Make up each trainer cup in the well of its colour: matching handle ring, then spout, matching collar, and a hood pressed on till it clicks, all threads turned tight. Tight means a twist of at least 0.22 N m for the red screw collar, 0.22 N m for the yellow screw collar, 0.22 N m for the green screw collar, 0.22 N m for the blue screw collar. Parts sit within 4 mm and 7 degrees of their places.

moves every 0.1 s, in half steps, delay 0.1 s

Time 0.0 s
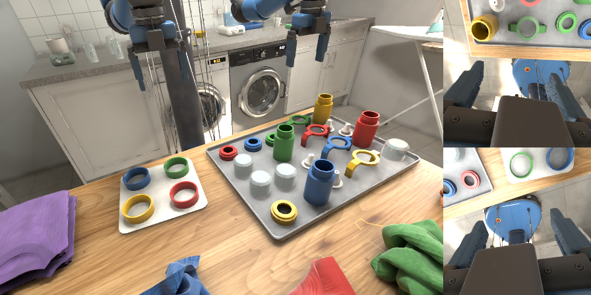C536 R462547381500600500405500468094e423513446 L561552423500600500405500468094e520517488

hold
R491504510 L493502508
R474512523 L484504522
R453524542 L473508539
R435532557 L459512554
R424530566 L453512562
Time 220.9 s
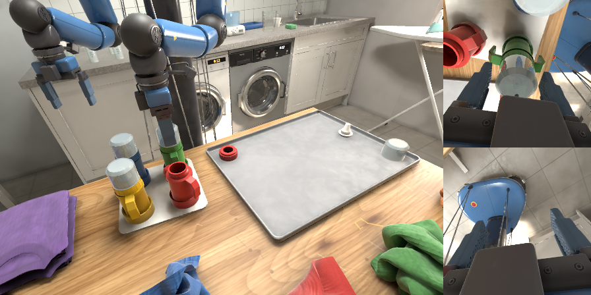C536 R386565401500600500400500494094e393527478 L461575367501600500464500593072e490528441

L500496500
L500480500
L502462501
L508446502500498500500
L518442505500496500500
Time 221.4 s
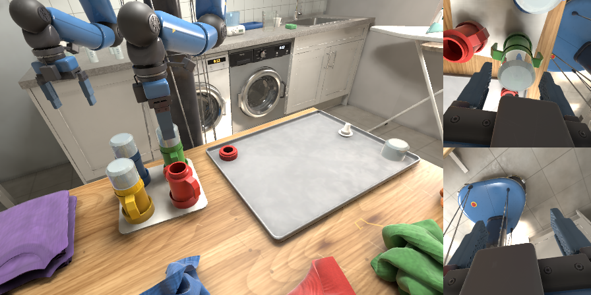C536 R386565401500600500400500494094e393527478 L461569367501600500463501593071e490527440

L542464511500492500500
L566492517500486500461
L586512521500482500500
L596520524500480500500
L599522528500480500500
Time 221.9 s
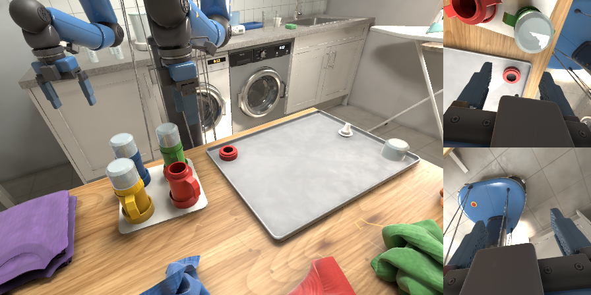C536 R386565401500600500400500494094e393527478 L477565371500600499453501588071e494529445

L599520528501480498500
L598520525501480498500
L596522524501480498500
L598522525501480498500
L600522526501480498500
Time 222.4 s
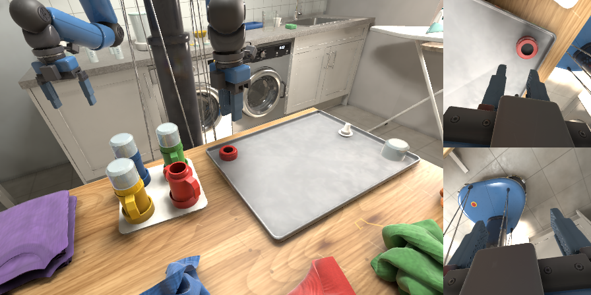C536 R386565402500600500400500494094e393527478 L505570378500600500436500577032e499530455

L598520525498478499500
L598520525498478499500
L598522525501480498500
L600522526501480498500
L600520524501480498500
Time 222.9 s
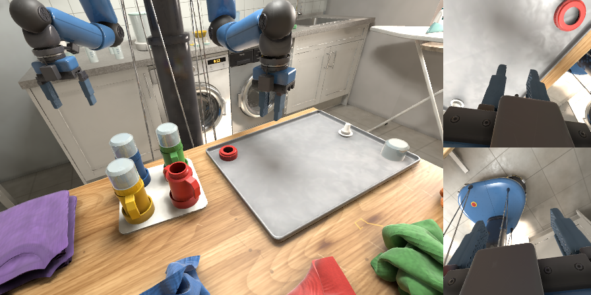C536 R386565402500600500400500494094e393527478 L532576386500600500422500563032e500530458

L599520523501480498500
L599522523499480497500
L598522525501480498500
L600520524501480498500
L600520524501480498500
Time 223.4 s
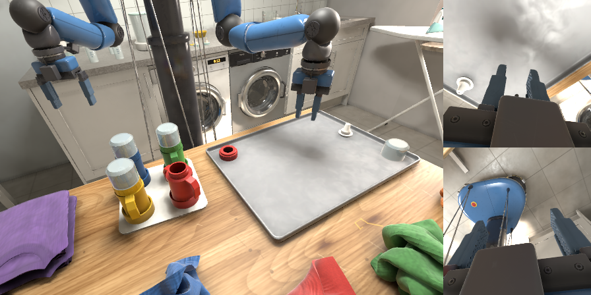C536 R386565401500600500400500494094e393527478 L556582392500600500412500548032e505530453

L599520523501480498500
L599520523499478497500
L599522523499480497500
L592522522501482498500
L570520517501486498500
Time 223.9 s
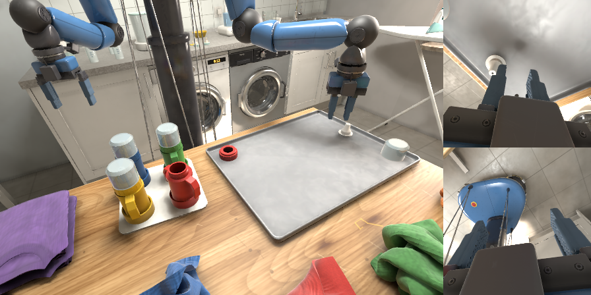C536 R386565401500600500400500494094e393527478 L586588399500600500404500529032e519527446

L546518511500490500500
L522512505
hold
hold
hold
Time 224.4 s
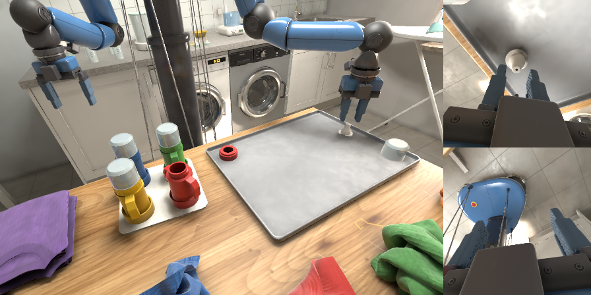C536 R386565401500600500400500494094e393527478 L595592402500600500403500523032e527524443

L501508498
L501518498
L500522500
L500520500
L500516500
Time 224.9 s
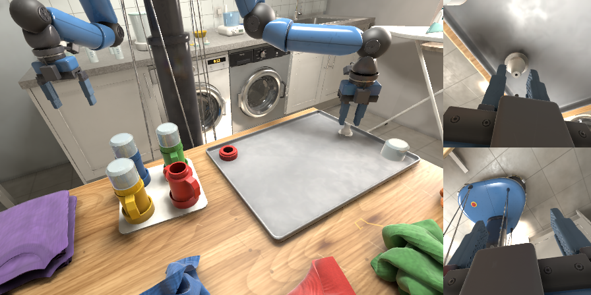C536 R386565401500600500400500494094e393527478 L595596401500600501403500523032e528523443

L500514500
L500510500
L500506500498498499468
L500504500
L500504500500500500500
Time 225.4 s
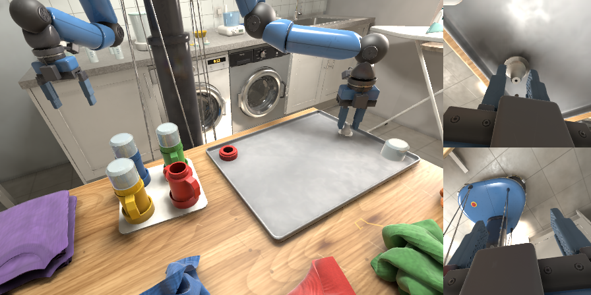C536 R386565401500600500400500494094e393527478 L595599401500600500402500522032e528523443

hold
hold
hold
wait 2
L500480500
L496456498
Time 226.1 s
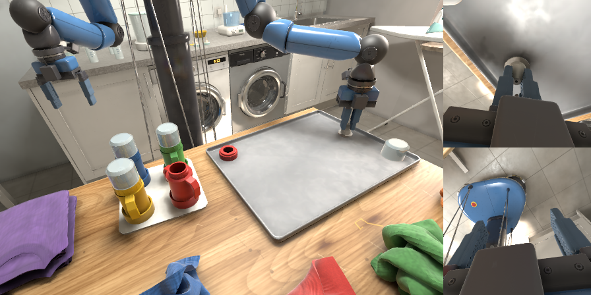C536 R386565401500600500400500494094e393527478 L595599401500600500402500522015e528523443

L480434491500496500500
L461424484500492500500
L440432473502486501500
L420450462502482501500
L410470457500480500500
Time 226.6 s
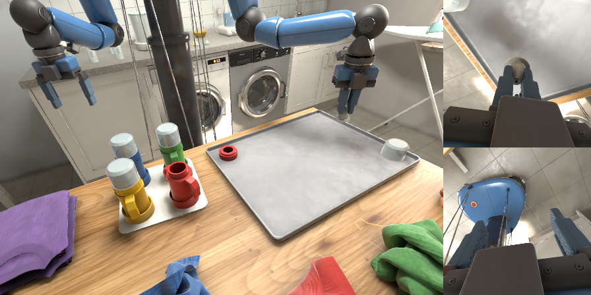C536 R386565402500600500400500494094e393527478 L585581396501600500401501514015e522526445

L406484455499480502500
L405492454499478502500
L403492453501478503500
L403492453499478502500
L405492454499478502500
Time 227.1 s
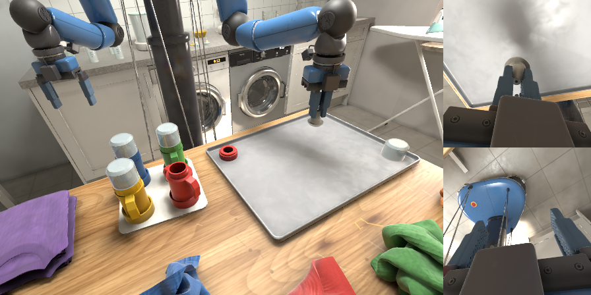C536 R386565401500600500400500494094e393527478 L559577384501600501400501494015e511528446

L405492454499478502500
L403492453499480502500
L402492455499480502500
L404492455500478500500
L405492454500478500500
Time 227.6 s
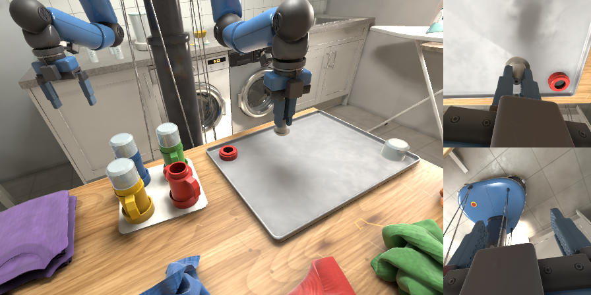C536 R386565401500600500400500494094e393527478 L532574371501600500403501474015e505529446

L403492453501478503500
L403492453501478503500
L404490451497478501500
L405490454490478502500
L404490455482478504500
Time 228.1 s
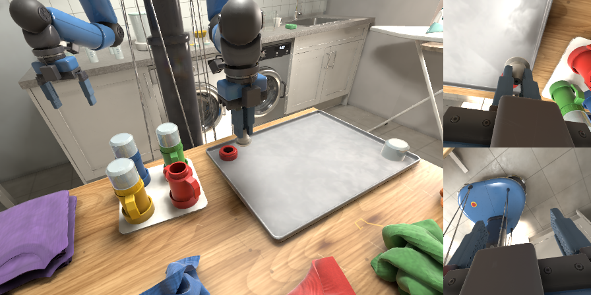C536 R386565401500600500400500494094e393527478 L505572358501600499411501454015e501527438

L404490455479480505500
L404490455480480508500
L405492456479480509500
L412498457480480512500
L429504467480484512500
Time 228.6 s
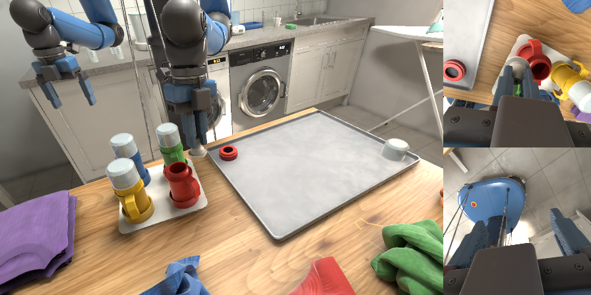C536 R386565402500600500400500494094e393527478 L479570346497598481422486439015e495526435

L450506478481490510500
L476504490487496507500
hold
L500500500
hold
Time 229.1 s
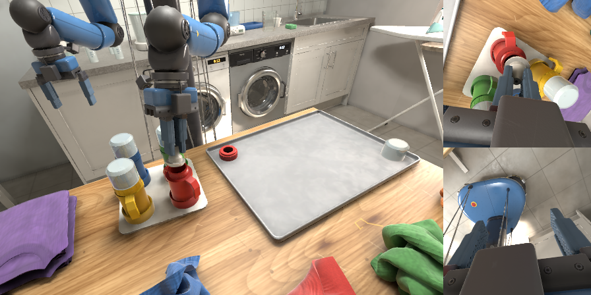C536 R386565402500600500400500494094e393527478 L470571342493595470427475436015e493527437

L500502500
L499510497
L499516497501500498500
L501510503
L503502506
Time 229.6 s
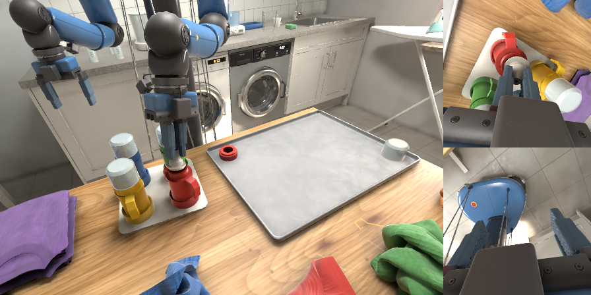C536 R386565401500600500400500494094e393527478 L470573342494595471427475436015e492527436

L502500505503500499500
L501500503508500498500
L499502497518500496500
L498504495529500493500
L498504492533500493500
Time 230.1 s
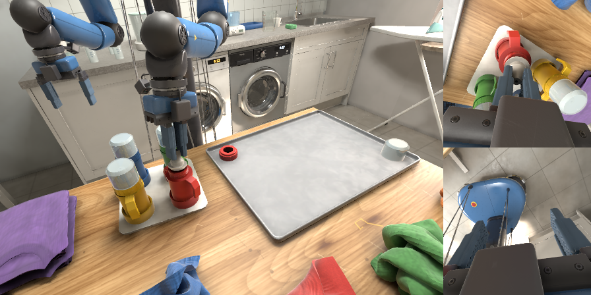C536 R386565402500600500400500494094e393527478 L471574343496598480427484434015e492526433

L498504492531500494500
L498504495521500495500
L499504497511500497500
L500504500505500498500
hold
